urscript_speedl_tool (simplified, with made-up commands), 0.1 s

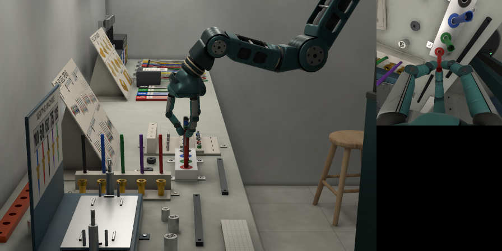R 0 427 1594, 0 100 -1, 100 0 -8, 10, tips 0 -13 153, 11 6 154, -12 7 154. Base. Camera 564, 0 25 97, 100 -1 0

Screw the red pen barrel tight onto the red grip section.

speedl(in_tool([0.000, 0.000, 0.000, -0.04, -0.01, 2.19]), a=5)
rq_move(255)
set_thumb([0.000, 0.021, -0.023])
set_index([-0.020, -0.016, -0.024])
set_middle([0.038, -0.027, -0.021])
set_base([0.000, 0.000, 0.00])
